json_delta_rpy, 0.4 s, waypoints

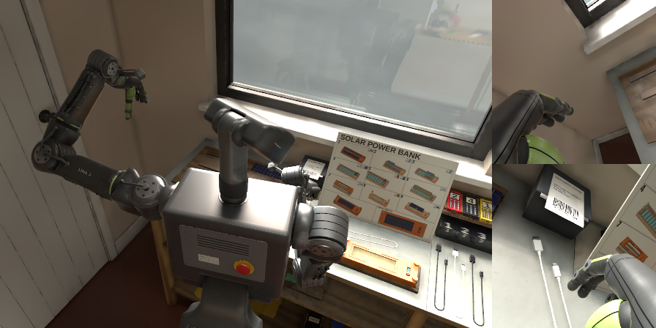R 432 -147 77, 1 1 -100, 87 -49 0, 62, tips 15 8 124, 24 85 125, 6 85 125, -10 40 66, -21 39 59. L 401 446 394, 0 0 -100, -100 0 0, 96, tips 15 12 123, 21 -106 124, 4 -106 125, -13 -107 122, -28 -104 102. Base. Camera -556 -154 1006, 77 17 -62, 24 -97 3

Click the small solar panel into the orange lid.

{"right": {"position": {"x": 113.0, "y": 97.6, "z": -2.2}, "rotation": {"roll": 0.1, "pitch": -0.1, "yaw": 12.6}, "thumb": {"thumb_x": 0.1, "thumb_y": 0.1, "thumb_z": 0.0}, "index": {"index_x": 0.1, "index_y": 0.5, "index_z": -0.2}, "middle": {"middle_x": -0.2, "middle_y": -0.2, "middle_z": 0.3}, "ring": {"ring_x": -0.1, "ring_y": -0.1, "ring_z": 0.0}, "little": {"little_x": 0.3, "little_y": 0.1, "little_z": -0.8}}, "left": {"position": {"x": 0.6, "y": 0.2, "z": -0.3}, "rotation": {"roll": 0.0, "pitch": 0.1, "yaw": 0.0}}, "base": {"forward": 0.1, "left": -0.1, "turn_left": 0.0}}
